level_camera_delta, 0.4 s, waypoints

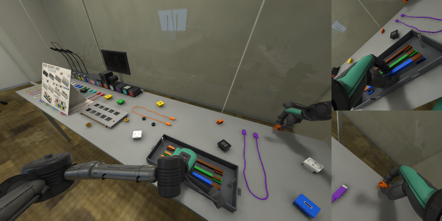R 590 420 401, 1 100 1, 40 -1 92, 10, tips 17 35 124, 23 60 125, 9 59 125, -10 43 56, -22 42 51. L 76 441 196, 4 100 5, -51 7 -86, 3, tips 15 -39 123, 24 -57 125, 7 -57 125, -10 -43 56, -22 -41 51. Base. Head 5 29. Camera 1280, -1 61 79, 100 2 0

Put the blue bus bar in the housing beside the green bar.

R500500500500500500490t501533483i498485494m496482490r500500500l500500500 L501512501502498500497t509449460i493531482m497530480r500501500l500500500
